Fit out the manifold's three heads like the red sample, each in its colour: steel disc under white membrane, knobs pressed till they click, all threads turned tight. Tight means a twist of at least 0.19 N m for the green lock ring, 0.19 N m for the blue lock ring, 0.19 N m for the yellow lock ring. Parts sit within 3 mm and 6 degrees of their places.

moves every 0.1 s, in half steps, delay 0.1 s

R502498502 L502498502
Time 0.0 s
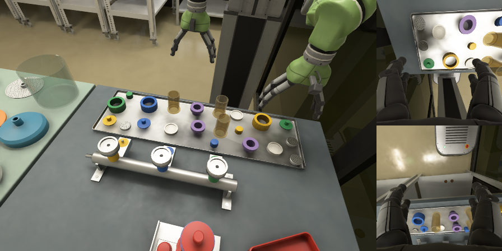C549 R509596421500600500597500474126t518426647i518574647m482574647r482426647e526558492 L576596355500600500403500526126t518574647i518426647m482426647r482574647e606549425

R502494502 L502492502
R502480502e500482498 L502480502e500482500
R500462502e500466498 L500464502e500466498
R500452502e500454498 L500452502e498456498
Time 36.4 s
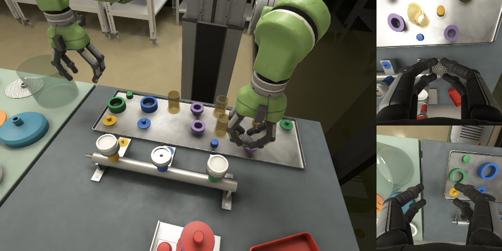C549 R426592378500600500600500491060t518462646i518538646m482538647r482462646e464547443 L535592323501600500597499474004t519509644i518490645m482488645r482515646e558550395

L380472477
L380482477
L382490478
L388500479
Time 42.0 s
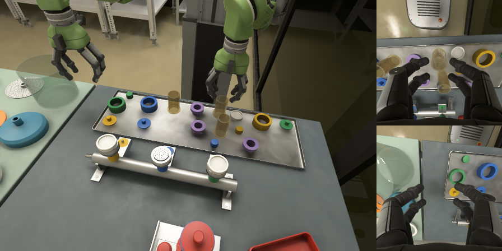C549 R426592378501600500600499491060t518462646i518538646m482538647r482462646e464547443 L533602374500600500597500474040t518528647i518472647m482472646r482528647e572560437

L502502502
hold
hold
L502532502t500497500i500503500m500502500r500497500
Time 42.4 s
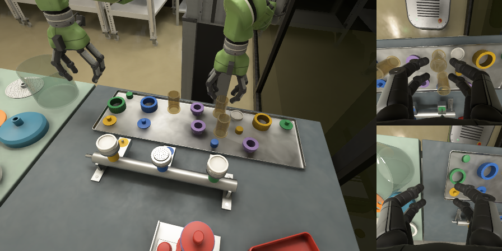C549 R426592378501600500600499491060t518462646i518538646m482538647r482462646e464547443 L533603374500600500597500474040t518528647i518472647m482472646r482528647e572560437

L500560502t500494500i500505500m500505500r500495500
L500560502r500495500
L500538502t500495500i500505500m500505500r500495500
L500518502t500495500i500505500m500505500r500495500
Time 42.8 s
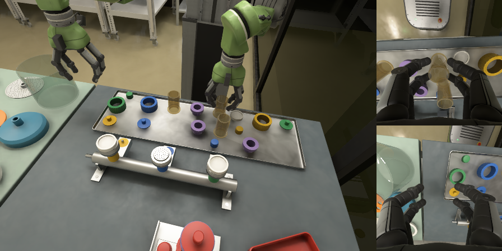C549 R426592378501600500600500491060t518462646i518538646m482538647r482462646e464547443 L533613374500600500597500474030t518522647i518476647m482476646r482524647e572563438

Lt500495500i500505500r500495500
Lt500495500i500505500m500504500r500495500
Lt500499500i500505500m500501500r500495500
Lt500498500i500501500r500498500
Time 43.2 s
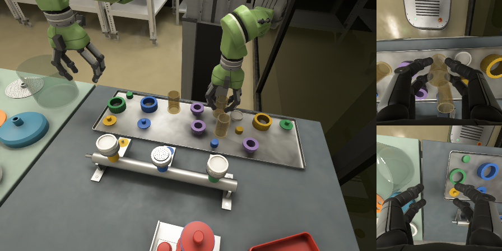C549 R426592378501600500600499491060t518462646i518538646m482538647r482462646e464547443 L533614374500600500597500474021t518518647i518481647m482480647r482519647e573564439

L502498500t500494497i500507497m500508497r500493497
L502488500t500489496i500513495m500514495r500487495
L500476502t500487495i500518493m500518493r500483493
L490466498t500489496r500485494
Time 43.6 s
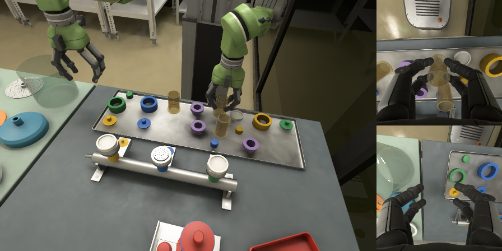C549 R426592378501600500600499491060t518462646i518538646m482538647r482462646e464547443 L533612374500600500597500474018t519515646i518482646m482481646r482517646e572563439

L475462491i500516494m500516494
L451462480
L428466471m500515495
L412474463
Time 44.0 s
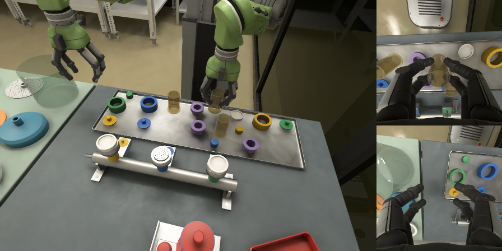C549 R426592378500600500600500491060t518462646i518538646m482538647r482462646e464547443 L526606371500600500597500474017t519515646i518482646m482482646r482517646e570562434

L406484460
L410494463
L421504469
L441518478
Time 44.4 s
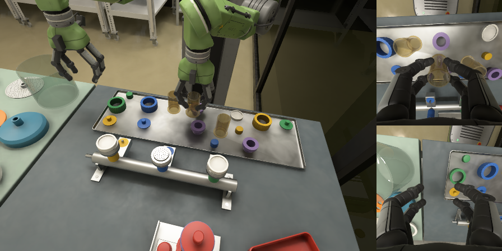C549 R426592378500600500600500491060t518462646i518538646m482538647r482462646e464547443 L505604362501600500597499474017t519515646i518482646m482482646r482517646e555560417

L464532486
L485542493
L498544500
L504536501
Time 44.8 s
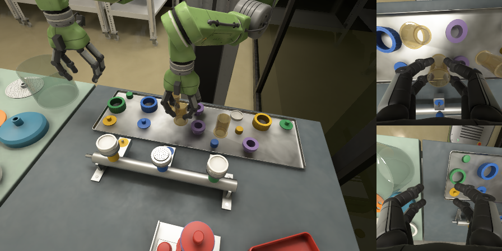C549 R426592378501600500600499491060t518462646i518538646m482538647r482462646e464547443 L499610359501600500597499474017t519515646i518482646m482482646r482517646e552561414

L504522501
L502510500
L502502502
hold
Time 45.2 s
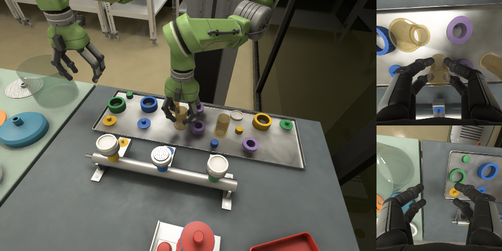C549 R426592378501600500600499491060t518462646i518538646m482538647r482462646e464547443 L500615359500600500597500474017t519515646i518482646m482482646r482517646e552563415

hold
Lt499492497i500512496m500511496r500489496
Lt500497499i500504499m500504499r500496499
L502498500500502500500t500501500i500499500m500499500r500501500
Lt500501500i500499500m500499500r500501500
Lt500502500i500499500m500498500r500502500
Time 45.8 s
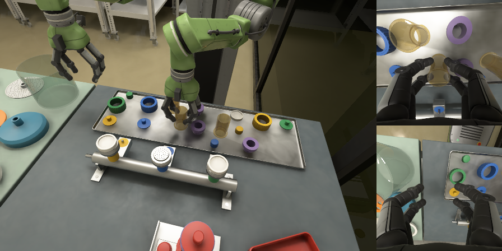C549 R426592378501600500600499491060t518462646i518538646m482538647r482462646e464547443 L500614359500600500596500474020t519517647i518481647m482480646r482518646e552563415

L502496502t500502500i500498500m500498500r500502500
L502484502t500507500i500494500m500494500r500506500
L502468502t499513500i500487500m500488500r500512500
L502444502t499516500i500485500m500485500r500515500
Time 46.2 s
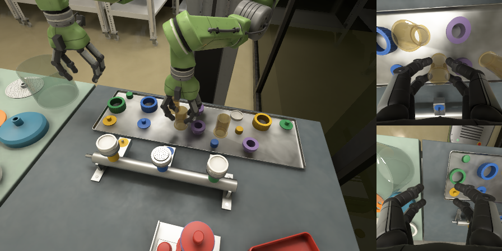C549 R426592378501600500600499491060t518462646i518538646m482538647r482462646e464547443 L500612359500600500596500473028t519522647i518477647m482477646r482522647e552563415

L504426501i500489500m500490500
L516426503i500495500
L535442509
L566464518
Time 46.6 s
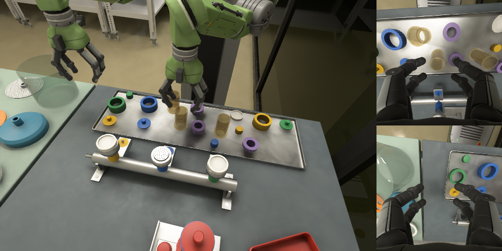C549 R426592378501600500600499491060t518462646i518538646m482538647r482462646e464547443 L502599360500600500596500473054t518535647i518465647m482465646r482535647e552559414

L593482523
L613500527500498500500
L622510531
L624520532
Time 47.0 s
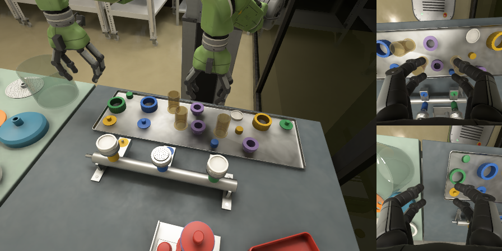C549 R426592378501600500600499491060t518462646i518538646m482538647r482462646e464547443 L524596365499600500597501474055t518536647i518465647m482465646r482535647e565558427

L620524531
L603526525
L581526521
L548520514
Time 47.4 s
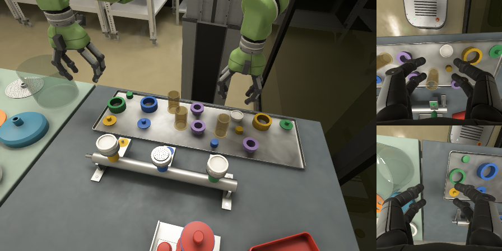C549 R426592378501600500600499491060t518462646i518538646m482538647r482462646e464547443 L544600370499600500597501474055t518536647i518465647m482465646r482535647e571559438

L523514507
hold
L504502503
hold
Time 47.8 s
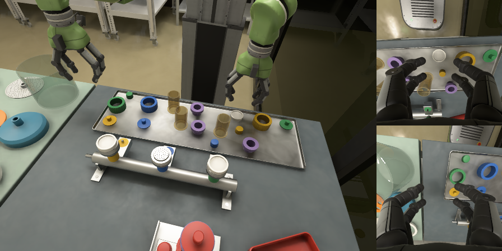C549 R426592378501600500600499491060t518462646i518538646m482538647r482462646e464547443 L548603371499600500597500474055t518536647i518465647m482465646r482535647e572560442

L502500502
hold
hold
hold
L500500502
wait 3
L500532502t500495500i500505500m500505500r500495500
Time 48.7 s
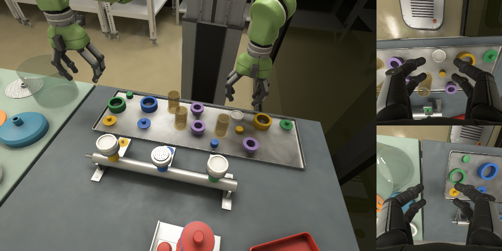C549 R426592378501600500600499491060t518462646i518538646m482538647r482462646e464547443 L548603371500600500597500474055t518536647i518465647m482465646r482535647e572560442

L500564502
L500584502t500495500i500505500r500495500
L500584502t500495500i500505500m500505500r500495500
L502566502t500495500i500505500m500505500r500495500
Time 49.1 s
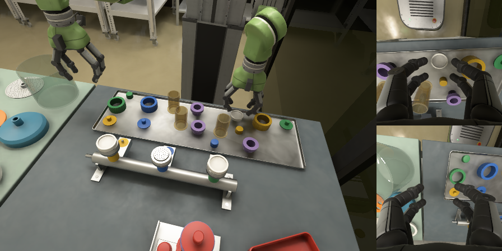C549 R426592378501600500600500491060t518462646i518538646m482538647r482462646e464547443 L548616371500600500597500474045t518531647i518470647m482469646r482531647e572564443

L502538502t500495500i500505500r500495500
L502514502t500495500i500505500m500504500r500495500
Lt500495500i500505500m500504500r500495500
L502502502t500495500i500505500m500504500r500495500
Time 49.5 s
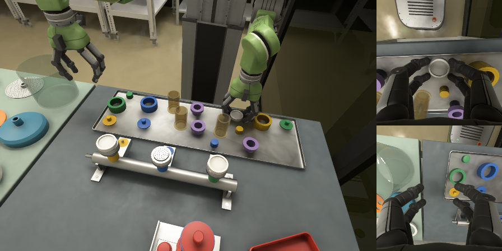C549 R426592378501600500600500491060t518462646i518538646m482538647r482462646e464547443 L548624371500600500597500474034t518524647i518474647m482474646r482526647e573566444

Lt500495500i500505500m500504500r500495500
Lt500497500i500505500m500504500r500495500
L502500502t500498499i500503499m500502499r500497499
L502482502t500494497i500510497m500509497r500492497
L500458500t500489496i500516495m500515495r500486495
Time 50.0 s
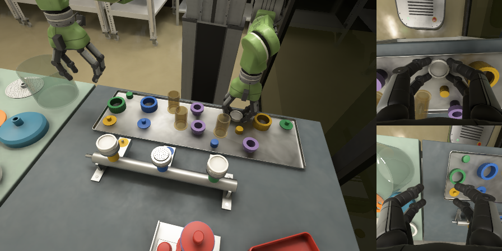C549 R426592378501600500600499491060t518462646i518538646m482538647r482462646e464547443 L548623371500600500597500474029t518521647i518477647m482477647r482522647e573566444

L492428490t500488496i500517494m500517495r500484494
L478410479
L454404456m500515495
L434410435
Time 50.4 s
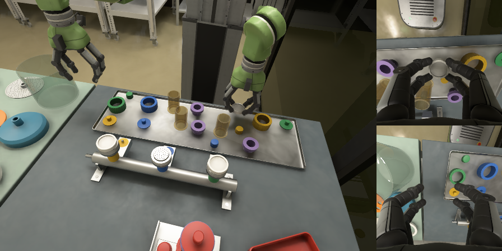C549 R426592378500600500600500491060t518462646i518538646m482538647r482462646e464547443 L545608368500600499597500474025t519519646i518479646m482479646r482521646e570562436

L418424420
L411440414
L409454414
L411464414
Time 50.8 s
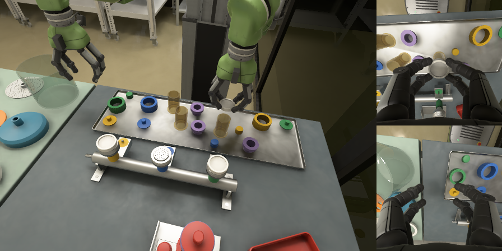C549 R426592378500600500600500491060t518462646i518538646m482538647r482462646e464547443 L530595353500600500597500474025t519519646i518479646m482479646r482521646e562557419

L413476415
L414484413
L412492412
L412498412
